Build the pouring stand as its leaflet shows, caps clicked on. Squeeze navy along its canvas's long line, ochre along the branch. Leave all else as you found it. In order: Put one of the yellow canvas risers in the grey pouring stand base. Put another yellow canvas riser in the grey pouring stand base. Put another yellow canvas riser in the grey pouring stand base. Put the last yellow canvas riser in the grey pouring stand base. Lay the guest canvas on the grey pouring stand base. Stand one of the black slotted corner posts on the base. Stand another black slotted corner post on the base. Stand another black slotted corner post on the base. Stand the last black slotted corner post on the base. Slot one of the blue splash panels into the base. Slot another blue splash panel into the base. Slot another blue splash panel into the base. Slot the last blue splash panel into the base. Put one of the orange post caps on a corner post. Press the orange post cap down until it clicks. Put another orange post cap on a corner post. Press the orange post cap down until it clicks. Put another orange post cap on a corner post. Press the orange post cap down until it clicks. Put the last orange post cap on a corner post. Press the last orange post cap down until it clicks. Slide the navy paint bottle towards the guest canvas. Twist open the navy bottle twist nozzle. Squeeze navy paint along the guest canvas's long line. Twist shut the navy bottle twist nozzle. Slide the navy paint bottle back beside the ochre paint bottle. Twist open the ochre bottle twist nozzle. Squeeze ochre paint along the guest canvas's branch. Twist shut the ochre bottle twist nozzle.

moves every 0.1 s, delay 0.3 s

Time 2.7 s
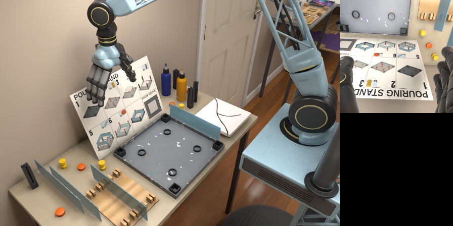C538 R449641472500600500436500423152t500408676i530590678m500590678r470590678e556528463

hold
B497500498
B489500493
B478500486
B467501479
R502499500 B457501472
B447502467
R501499500 B440502463
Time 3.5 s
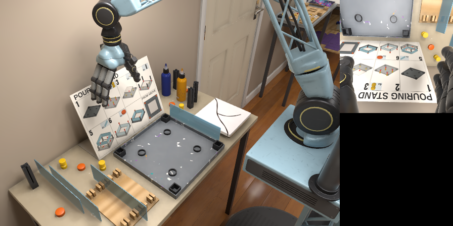C538 R456641473500600500434501425152t500408676i530590678m500590678r470590678e563528460

B434502460
B431503458
B428503455
B428503456
B430503458
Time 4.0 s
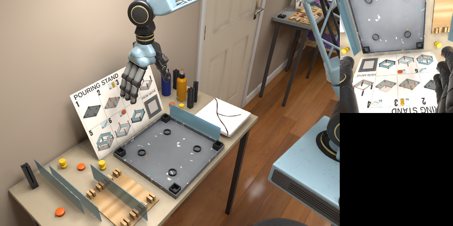C538 R486641475500600500424501435152t500408676i530590678m500590678r470590678e590528447

R500500500 B435502460
B441502464
B448502468
B457501473
R499500500 B468501481
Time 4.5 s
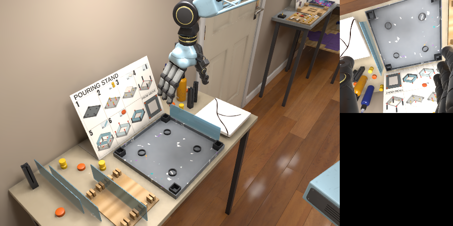C538 R517640472500600500416500445152t500408676i530590678m500590678r470590678e614528432

B479500487
R499501500 B490500494
B497500502
B500500511
B501500521
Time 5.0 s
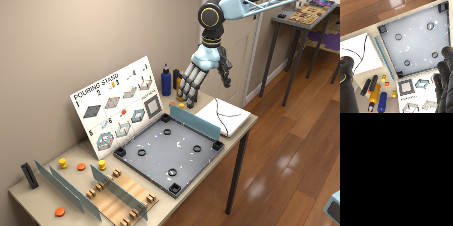C538 R534640468500600500412500452152t500408676i530590678m500590678r470590678e629528420

R499499499 B501500530
R499500499 B500500539
B500500548
R500499498 B500500556
B501500562
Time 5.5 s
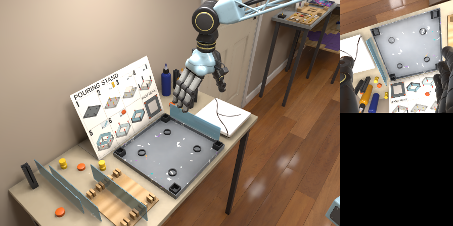C538 R527641458500600500416500446152t500408676i530590678m500590678r470590678e626528417

B500500568
R500500499 B500500573
B500500578
B500500580
B500500582
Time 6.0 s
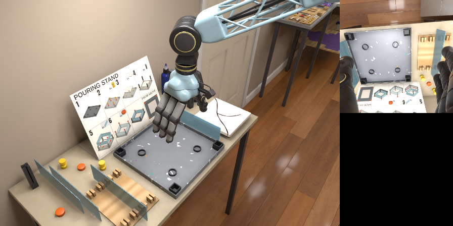C538 R508641418500600500431500428152t500408676i530590678m500590678r470590678e614528401

B500500582
B500500582
B500500579
B500500576
B500500572
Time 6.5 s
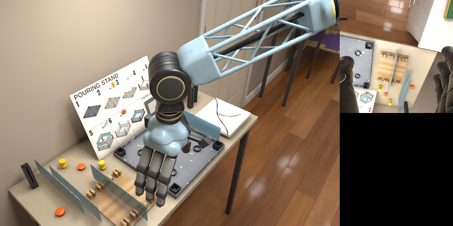C538 R499641371500600500452501412152t500408676i530590678m500590678r470590678e606528384

B500500567
B500500561
B500500554
R500500501 B500500547
B500500538
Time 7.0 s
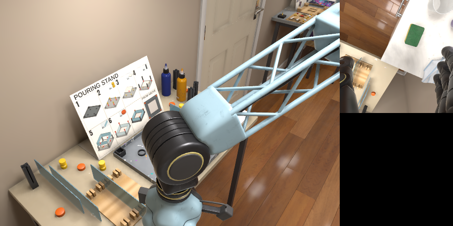C538 R503641320500600501478501402152t500408676i530590678m500590678r470590678e602528359

R500500502 B500500529
B500500519
R499499502 B500500510
R499500502
hold
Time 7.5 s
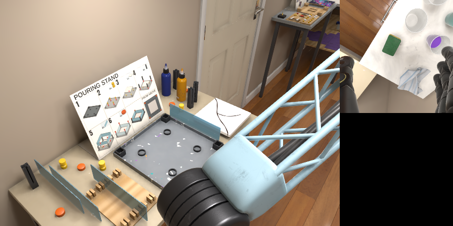C538 R509641298500600501490501400152t500408676i530590678m500590678r470590678e603528350

hold
hold
B501500499
B508500496
B520500490
R498501501 B533499483
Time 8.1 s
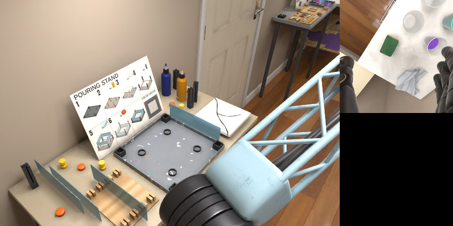C538 R509641297500600500491500400152t500408676i530590678m500590678r470590678e603528349

B544499476
R499500502 B554499472
R499500501 B561498468
B566498464
B569498464
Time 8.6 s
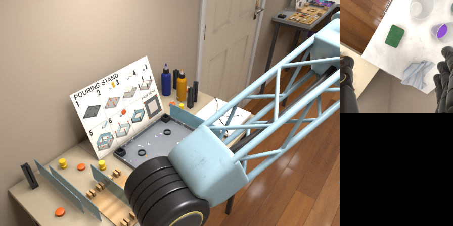C538 R492641308500600501486501401152t500408676i530590678m500590678r470590678e585528357

R501499500 B569498465
B566498465
B560498468
B553498472
B543499478
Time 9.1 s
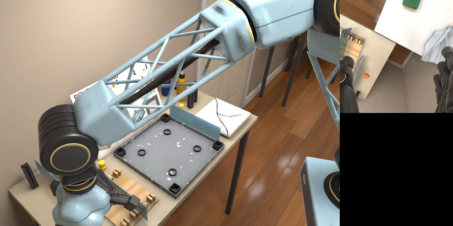C538 R453641338500600501473501404152t500408676i530590678m500590678r470590678e552528374

R501499499 B531499485
B518500492
hold
hold
hold
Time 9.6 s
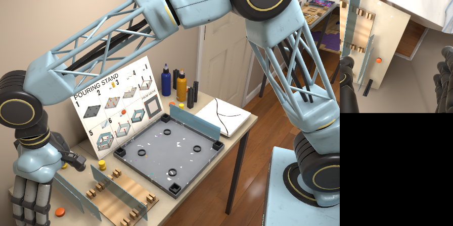C538 R431641359500600500466500406152t500408676i530590678m500590678r470590678e535528385

R500500500
hold
hold
hold
hold
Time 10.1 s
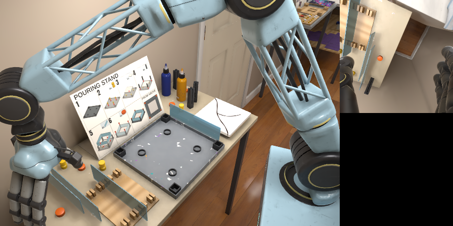C538 R429641360500600500465500406152t500408676i530590678m500590678r470590678e533528386

R500500508500503500500t500501500i500499500m500499500r500499500
R501500518500507500500t500505500i500495500m500495500r500495500
R501500536499514500500t500508500i500492500m500492500r500492500
R501500551499519501500t500510500i500491500m500491500r500491500
R501500564499524501500t500510499i500490499m500490499r500490499
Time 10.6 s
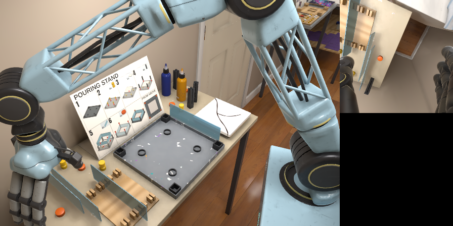C538 R429641361500600501464501407152t500408676i530590678m500590678r470590678e533528386

R501501567499526501500t500509499i500490499m500490499r500490499
R501504569500526500500t500507500i500490500m500490500r500490500
R501509569500526500500t500506500i500490500m500490500r500490500
R501514568500526500500t500506500i500489500m500489500r500489500
R501518566499525501500t500507499i500489500m500489500r500489500
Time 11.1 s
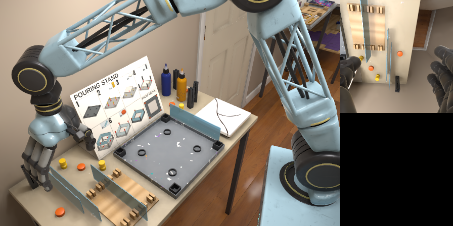C538 R430641390499600499431498428127t500423676i530573678m500573678r470573678e537527394

R501522565499524501500t500508499i500489500m500489500r500489500
R501525563500524501500t500509499i500489500m500489500r500489500
R501527558500522501500t500509500i500489500m500489500r500489500
R500529550500519501500t500510500i500488500m500488500r500488500
R501529535500514501500t500510500i500488500m500488500r500488500
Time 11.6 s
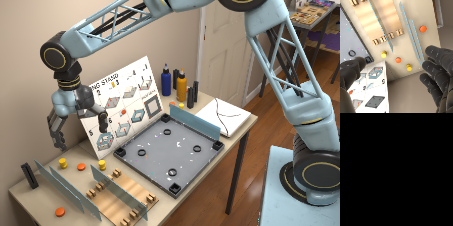C538 R430649421498600498408497461104t500432676i530559678m500559678r470559678e534530402

R500528521501508500500t500510500i500488500m500488500r500488500
R500528509501504500500t500510500i500489500m500489500r500489500
R500529505t500511500i500490500m500490500r500490500
R501530503t500511500i500495500m500495500r500495500
R500529501t500512500i500496500m500496500r500496500
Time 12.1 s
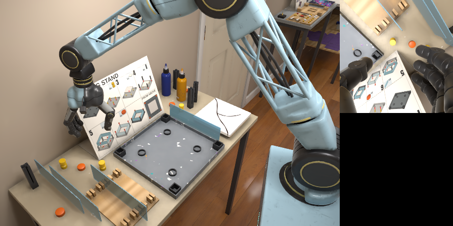C538 R430663443497600498401497490073t500445676i530541678m500541678r470541678e527536410

R500530499t500512500
R500530499t500502500
R500530500t500509498i500494499m500494499r500494499
R500530500t500502500i500499500m500499500r500499500
R500530500t500504500i500501500m500501500r500501500
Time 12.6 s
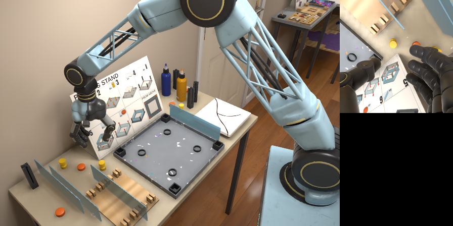C538 R430678444497600499400497491048t500460676i530531678m500531678r470531678e521542413

R500529500t500506500i500498500m500498500r500498500
R500525500t500514496i500494498m500494498r500494498
R500520500t500501500i500501500m500501500r500501500
R500511500t500497501r500504501
hold
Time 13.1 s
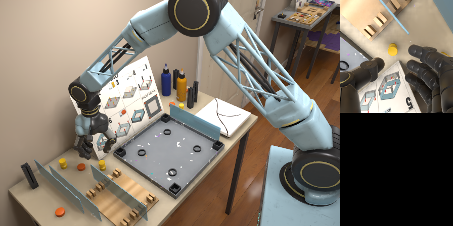C538 R430693444497600499400497491039t500467675i530529678m500529678r470529678e515548416

hold
hold
hold
R503508501
R506516501
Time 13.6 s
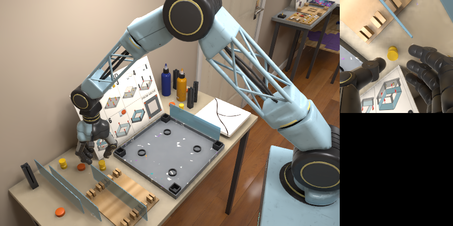C538 R430699444497600499400497491038t500468675i530530678m500530678r470530678e513551417

R506522501500501500500
R503521500
R501517499
R500512500
R500506500
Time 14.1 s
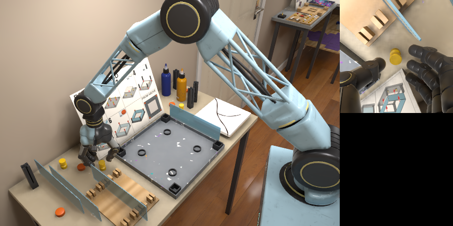C538 R432705444497600499400497492039t500468676i530530678m500530678r470531678e511553418

hold
hold
Rt500501500i500499500m500499500r500498500
Rt500505500i500496500m500496500r500495500
Rt500508500i500492500m500492500r500491500
Rt500510500i500490500m500490500r500489500
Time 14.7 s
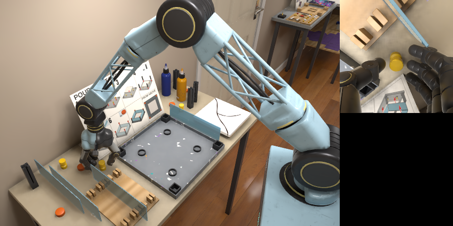C538 R432710444497600499400497492039t500468676i530530678m500530678r470530678e509556418

Rt500502500i500499500m500499500r500498500
Rt500511497i500495499m500495499r500494498
Rt500519492i500491497m500490497r500491496
Rt500526488i500487495m500486495r500487495
Rt500521490m500484494
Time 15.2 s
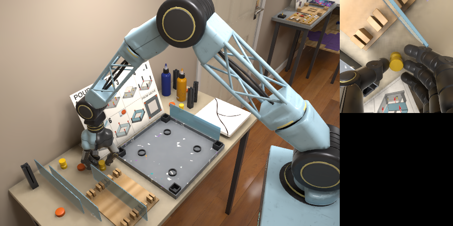C538 R432710444497600499400497492023t500476675i530522678m500523678r470521678e509556418

Rt500518492i500493498m500478492r500493498
Rt500514495m500474492
Rm500473491
Rm500472491
R500499500t500513495i500500501r500499501
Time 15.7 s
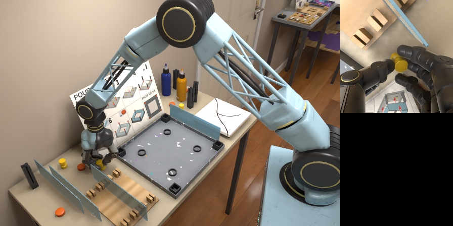C538 R432710444497600499400497492019t500486672i530509673m500528679r470508673e509556418

R500494500t500512495m500474492r500500501
R500487500t500511495i500501501m500478493r500501501
R501479501t500510496i500502501m500481494r500502501
R504474502t500507498i500503502m500482495r500503502
R516474508t500506498i500503501r500503501
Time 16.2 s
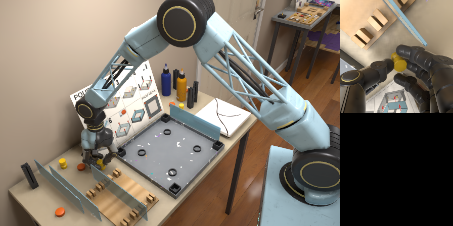C538 R432707444497600499400497492019t500484674i530508674m500527679r470506674e510555418

R529477515t500505498i500503501r500503501
R544480524t500505499i500503501m500485496r500503501
R552482528t500504499
R557487530m500484495r500502501
R557493529t500506498m500485495
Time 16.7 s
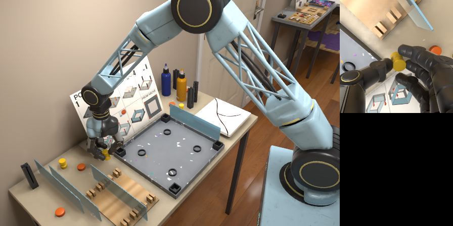C538 R440696448496600499400496492020t500482675i530511675m500525679r470510675e517547418

R547503525m500487496
R535511519t500506498
R520520510i500501500m500488496
R509525504t500505498
R502525501i500501501r500501501
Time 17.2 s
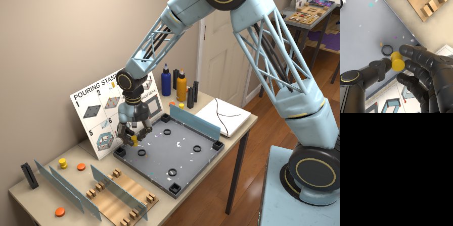C538 R467693462496600499400496492020t500480676i530513676m500524679r470512676e534537424

R500520500m500487496
R500511500t500507498m500487496
hold
Rt500507498m500488496
Rt500506498
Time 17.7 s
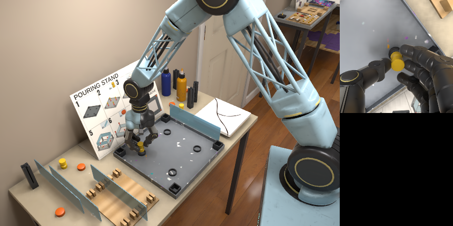C538 R470704464497600499400497492021t500479676i530514677m500523679r470513677e531541430

Rm500490497
R500502500500500501500t500505499i500501500
R501504499499500502500r500501500
R501505499
R501505500t500505498
R500505500m500491498
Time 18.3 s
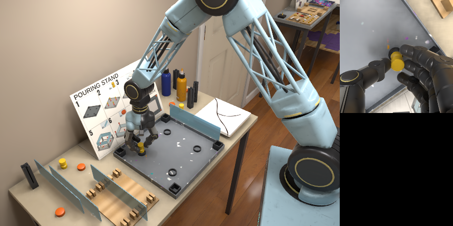C538 R470705464496600499400495492021t500479676i530515677m500523679r470513677e531542431

R500505500
R500505500m500490497
R500504500
Rt500506498
R500502500m500490497
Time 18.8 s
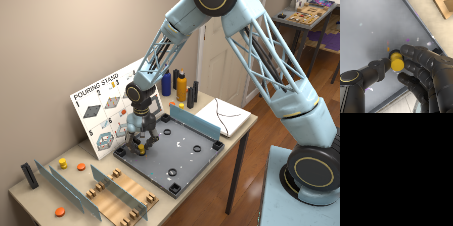C538 R471708464495600498400495492021t500479676i530515677m500523679r470514677e530543432

Rt500508498i500499500m500489497r500499500
hold
R500500500
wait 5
Rt500504499m500494498
R499500500t500501500m500499500
Rt500499500i500501500m500501500r500501500
hold
Rt500499500i500502500m500501500r500502500
Rt500499500i500502500m500501500r500502500
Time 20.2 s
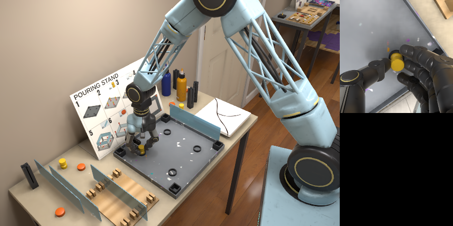C538 R470708464495600498400495492022t500478677i530514677m500524679r470513677e530543432

Rt500495500i500505500m500505500r500505500
Rt500492499i500510500m500506499r500511500
Rt500490499i500513501m500508499r500514501
Rt500493499m500505499
Rm500502500r500507501
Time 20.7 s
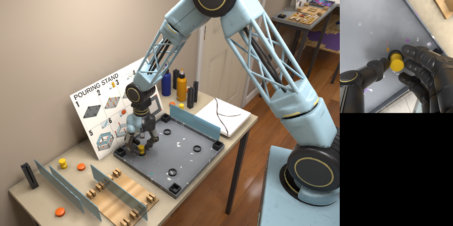C538 R470708464495600498400495492029t500475677i530518677m500527679r470517677e530543432

Rt500499500i500503500m500499500r500503500
Rm500498500
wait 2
R500492500
R500483500
R501472500
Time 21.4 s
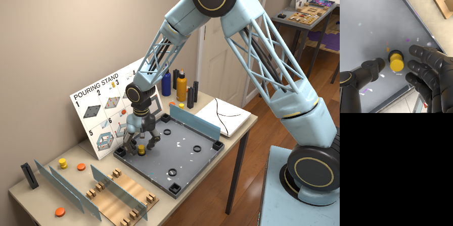C538 R470708464495600498400495492041t500467676i530531678m500531678r470530678e530543432

R501467497500501500500
R498465487501506501500
R495467473501511502500
R492469461502516503500
R490470456502519503500
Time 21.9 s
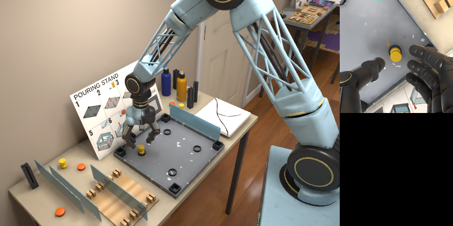C538 R470695462494600499400494495041t500467676i530531678m500531678r470530678e537535426

R480473459502519504500
R465477467502519504500
R449485481502517503500
R438493493501513502500
R433499502501510502500
